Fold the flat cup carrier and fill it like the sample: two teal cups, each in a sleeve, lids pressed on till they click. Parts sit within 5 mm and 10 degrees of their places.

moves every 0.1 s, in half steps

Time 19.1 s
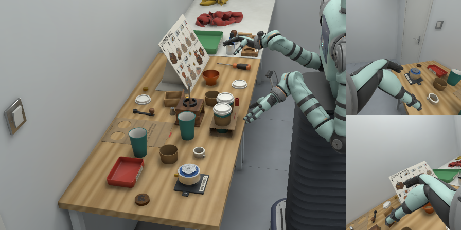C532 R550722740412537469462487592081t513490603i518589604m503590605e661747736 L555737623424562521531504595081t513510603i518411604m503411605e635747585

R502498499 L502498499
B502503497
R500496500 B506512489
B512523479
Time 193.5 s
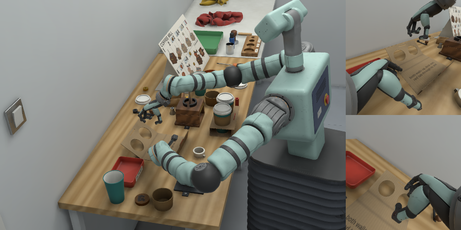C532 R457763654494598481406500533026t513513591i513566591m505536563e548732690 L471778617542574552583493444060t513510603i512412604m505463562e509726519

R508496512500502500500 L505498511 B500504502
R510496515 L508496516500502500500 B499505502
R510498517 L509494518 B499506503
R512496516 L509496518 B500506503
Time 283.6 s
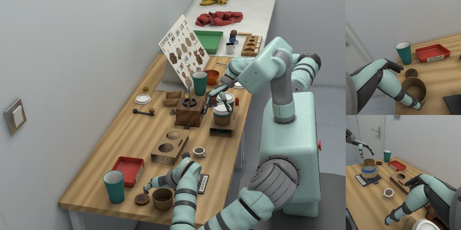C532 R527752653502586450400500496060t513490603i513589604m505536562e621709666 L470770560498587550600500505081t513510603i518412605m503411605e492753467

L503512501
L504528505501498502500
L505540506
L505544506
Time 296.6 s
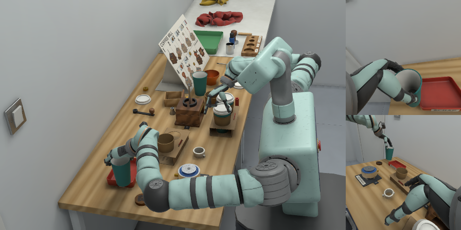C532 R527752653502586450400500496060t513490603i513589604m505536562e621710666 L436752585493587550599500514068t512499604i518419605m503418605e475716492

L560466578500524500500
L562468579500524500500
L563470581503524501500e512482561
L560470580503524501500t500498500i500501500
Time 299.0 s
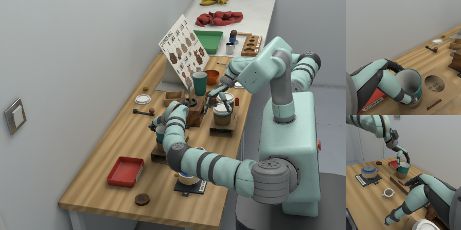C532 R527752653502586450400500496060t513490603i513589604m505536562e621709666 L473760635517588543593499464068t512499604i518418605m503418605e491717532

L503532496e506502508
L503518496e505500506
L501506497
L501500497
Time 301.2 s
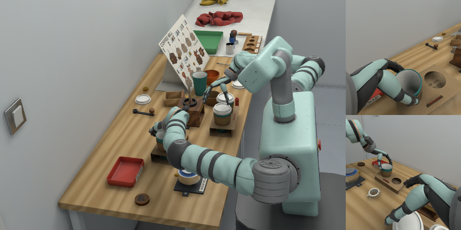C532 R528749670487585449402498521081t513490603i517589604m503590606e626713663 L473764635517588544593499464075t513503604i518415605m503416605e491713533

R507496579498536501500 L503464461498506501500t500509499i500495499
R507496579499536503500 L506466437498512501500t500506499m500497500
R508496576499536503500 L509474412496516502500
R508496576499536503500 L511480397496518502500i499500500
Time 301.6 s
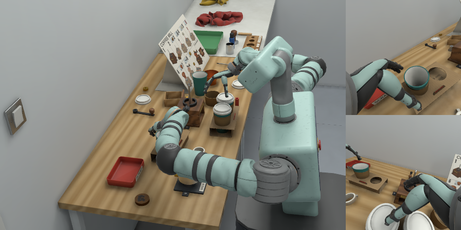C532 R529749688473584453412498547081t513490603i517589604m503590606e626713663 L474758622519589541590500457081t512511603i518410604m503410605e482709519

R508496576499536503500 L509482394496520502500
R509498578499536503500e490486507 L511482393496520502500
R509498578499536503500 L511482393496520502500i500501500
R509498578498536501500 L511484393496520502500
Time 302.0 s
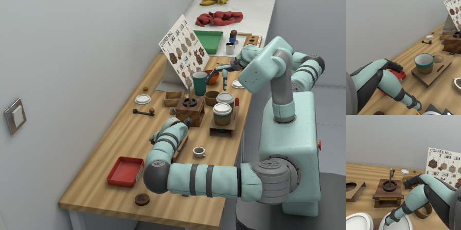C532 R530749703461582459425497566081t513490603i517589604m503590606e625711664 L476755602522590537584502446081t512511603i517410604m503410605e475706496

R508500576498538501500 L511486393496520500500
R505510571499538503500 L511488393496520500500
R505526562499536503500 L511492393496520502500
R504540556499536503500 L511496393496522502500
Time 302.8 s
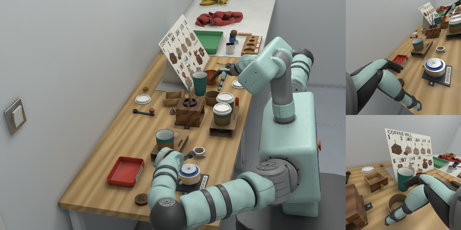C532 R531765734441579484474500597081t513490603i517589604m503590606e613706669 L480752552527593524563501423081t512511603i518411604m503410605e484699450

R503530525500520500500e456474514 L510498400496518502500
R504516513500512500500 L508500414497516499500
L506498439497512499500
L505498464
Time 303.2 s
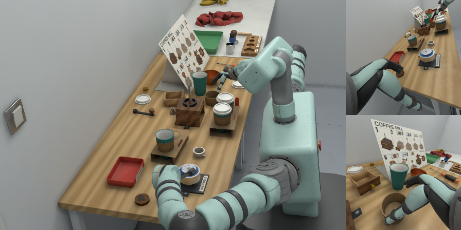C532 R532770738439579490484500599081t513490603i517589604m503590606e608703671 L482752534529594519554501416081t512511603i518411604m503410605e495694435

hold
L500498496500502500500
hold
hold
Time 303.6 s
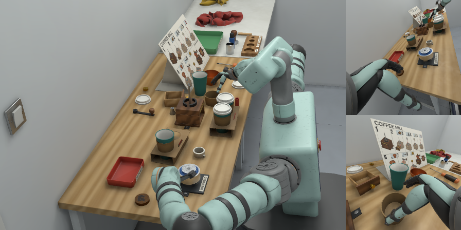C532 R532770738440579490484500599081t513490603i517589604m503590606e607702671 L482752533529594519553500415081t512511603i518411604m503410605e496694434

hold
R501496497
hold
hold
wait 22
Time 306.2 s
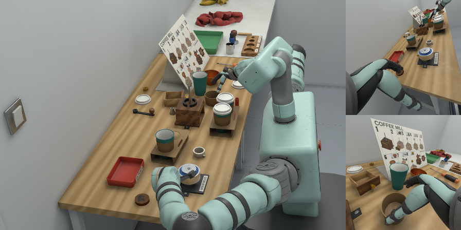C532 R532771738440579490484500599081t513490603i517589604m503590606e607702671 L482752532529594519553500415081t512511603i518411604m503410605e496694434

R501498497
R498508496
R494522496
R492536497
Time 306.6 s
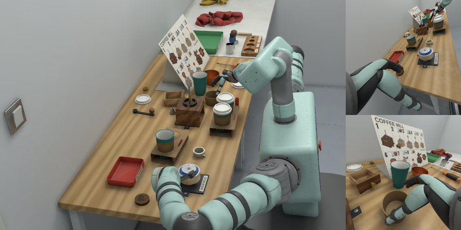C532 R531775738440579490484500599081t513490603i517589604m503590606e606704672 L482752532529594519553500415081t512511603i518411604m503410605e496694434

R490544498
R492538497
R496524495
R500508496
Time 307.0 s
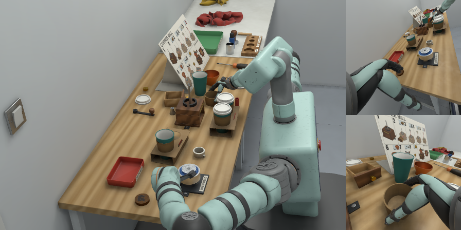C532 R529783737440579490484500599081t513490603i517589604m503590606e602709673 L482752533529594518553500415081t512511603i518411604m503410605e496694434

hold
hold
R502496499
hold
hold
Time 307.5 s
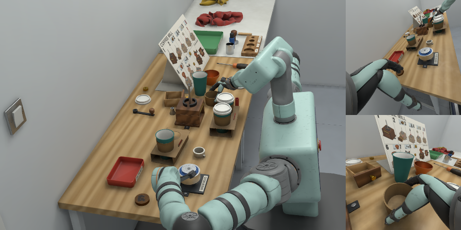C532 R529783737440579490484500599081t513490603i517589604m503590606e602710673 L482752532529594519553500415081t512511603i518411604m503410605e496694434

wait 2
Rt500501500i500497501m500499500
Rt500504501i500491501m500495499
Rt500506501m500495500
Rt499507501m500495500
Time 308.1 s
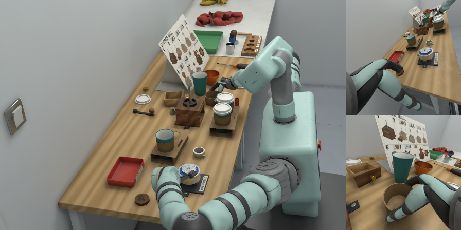C532 R529783737440579490484500599078t513493604i517582605m504585605e602710673 L482752532529594519553500415081t512511603i518411604m503410605e496694434

Rt499504501i500499500m500499500
Rt500506501i500496501m500499500
Rt500509502i500493502m500498501
Rt500511502i500491502m500497501
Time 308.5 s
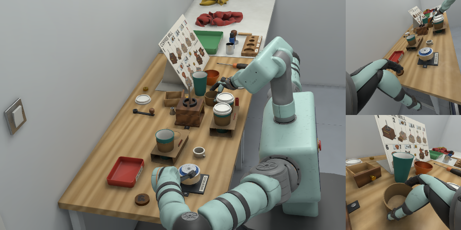C532 R529783737440579490484500599073t513496605i518581605m504584605e602710673 L482752532529594519553500415081t512511603i518411604m503410605e496694434

hold
R501496497i500491501m500498500
Rt501509501e513522496
Ri499491501e531556490
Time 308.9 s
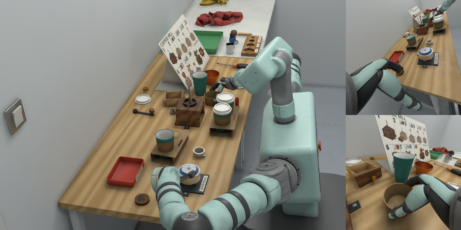C532 R529783737440579490484500599069t513499605i518580606m504581606e603712673 L482752532529594519553500415081t512511603i518411604m503410605e496694434

Re539578479
R502496499e530592475
R501496497501500502500e517596472
Re502600468
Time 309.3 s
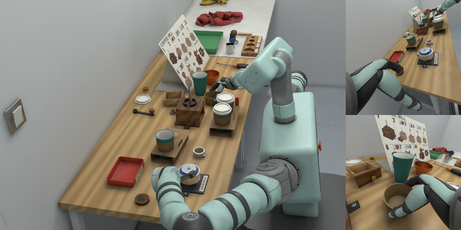C532 R529783737439579490484500599068t513499605i517579606m504581606e610730668 L482752532529594518553500415081t512511603i518411604m503410605e496694434

Re487602464
Re470598461
R501492497e470572470
R501482497e486526489
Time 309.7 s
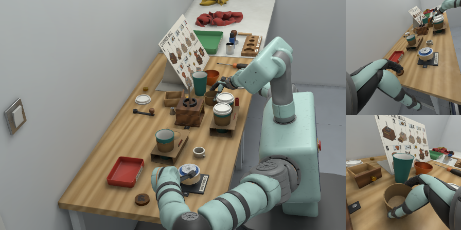C532 R529782737439579490484500599067t513500605i517579606m504581606e606750660 L482752532529594519553500415081t512511603i518411604m503410605e496694434

R502464490e507496501
R502440477502498499500
R502426462
R497418448500496500500
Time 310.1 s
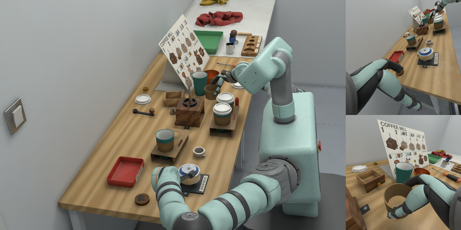C532 R529769731440579490483499599067t513500605i517578606m504581606e610747660 L482752532529594518553500415081t512511603i518411604m503410605e496694434

R497416437498494501500
R497416433498494501500
R497416433500494500500
R494418432500494500500
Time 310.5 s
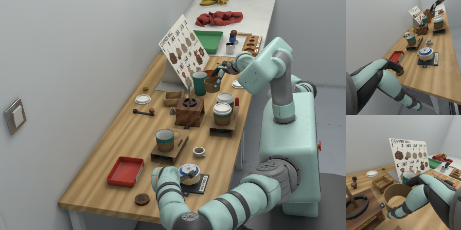C532 R528751717440579488479499598067t513500605i517578606m504581606e618739660 L482752532529594518553500415081t512511603i518411604m503410605e496694434

R490428427498494501500
R483446422498492501500
R471466416498492501500
R461484410498494501500e490496507
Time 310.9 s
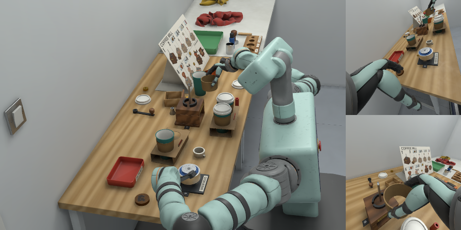C532 R524742702441579486476499597067t513500605i517578606m504581606e622733661 L482752532529594519553500415081t512511603i518411604m503410605e496694434

R453494407498494501500e485496511
R448496410498494501500e472486520
R443504414498494501500e461484525
R440512422500494500500
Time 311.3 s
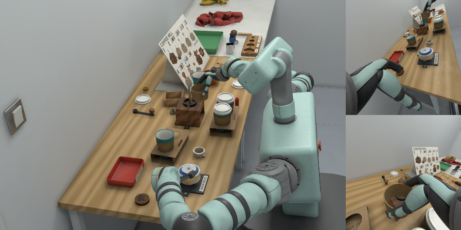C532 R510743681441579483472499596067t513500605i517578606m504581606e616731665 L482752532529594518553500415081t512511603i518411604m503410605e496694434

R438526430500492500500
R436540440t499508500i500492500m500499499
R436550444498494501500
R436554446498494501500
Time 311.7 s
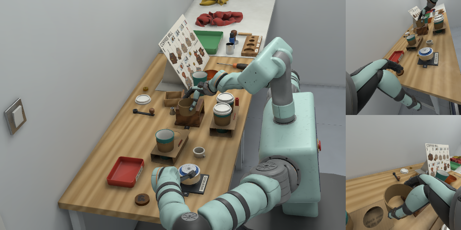C532 R496753668442579481468500595066t512500605i517577606m504580605e603730670 L482752532529594518553500415081t512511603i518411604m503410605e496694434

R437554448500494500500t501506500i500495500
R438552450500494500500t501504500i500497500m500501500e427556495
R448544456498494501500t501502500i500498500
R466530470t501501500i500499500m500502500
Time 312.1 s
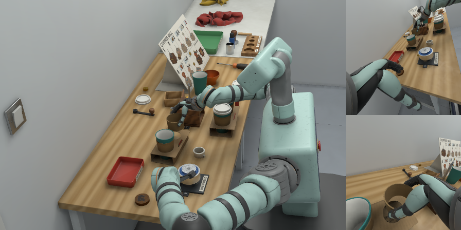C532 R484763659443579479465500594067t513500604i517578605m504580605e588739670 L482752532529594518553500415081t512511603i518411604m503410605e496694434

R482516482500498500500t501500500e477538484
R494504492i500499500
hold
Rt500500501i500500501m500501500
hold
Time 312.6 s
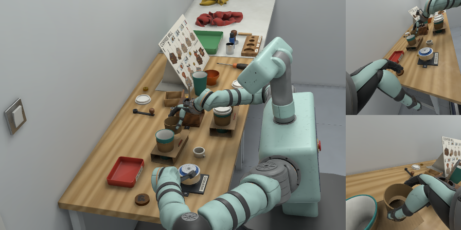C532 R482765656443579478464500593070t513498604i518579605m504582605e585744668 L482752532529594519553500415081t512511603i518411604m503410605e496694434

hold
Rt500502500i500497500
R503496501t500507500i500494500m500498500
Rt500512501i500492501m500497501
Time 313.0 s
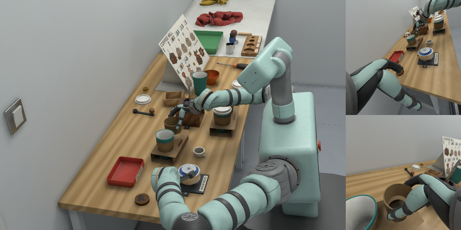C532 R482765657443579478464500593070t513498605i518578606m504582605e585744668 L482752532529594519553500415081t512511603i518411604m503410605e496694434

hold
Rt501508501i500494500m500498500
Rt501504500i500495500
Rt501503500i499496500m500501500
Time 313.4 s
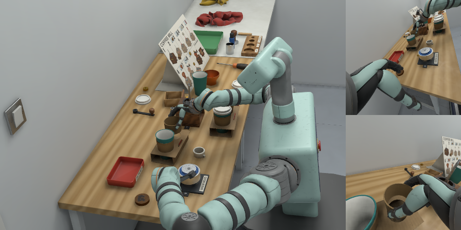C532 R482765657443579478464500593067t513499605i518578605m504579605e585744668 L482752532529594519553500415081t512511603i518411604m503410605e496694434

Rt501502500i499497500
Rt500502500i500498500
Rt500501500
hold
